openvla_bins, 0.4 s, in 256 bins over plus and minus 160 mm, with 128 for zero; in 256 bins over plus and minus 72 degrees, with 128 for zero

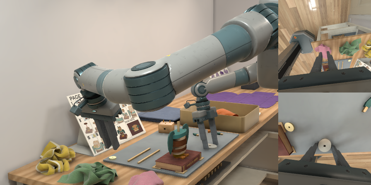R 330 240 2016, 20 98 3, 71 -16 69, 64. L -88 168 1413, 24 83 51, -85 -8 52, 20. Base. Camera 680, -3 -98 -20

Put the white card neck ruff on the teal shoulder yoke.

128 124 127 128 128 128 89 128 128 128 128 128 128 40 128 128 128
